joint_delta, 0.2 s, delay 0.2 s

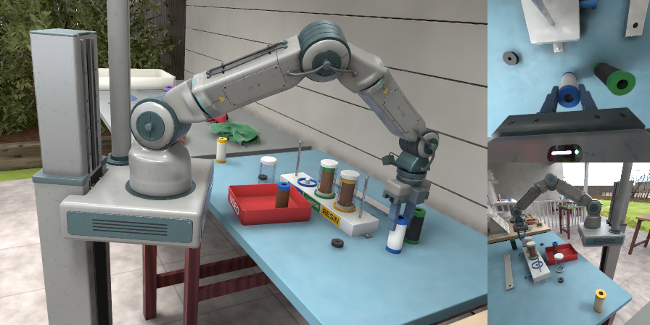R joints 13 57 28 80 -30 51 -94, 664 43 77, -1 0 -100, 89 46 -1, 38. Torso joints 545. Base. Camera 240 -913 557, 1 94 -34, 100 1 7

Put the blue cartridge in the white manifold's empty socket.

R507464514501515535492490
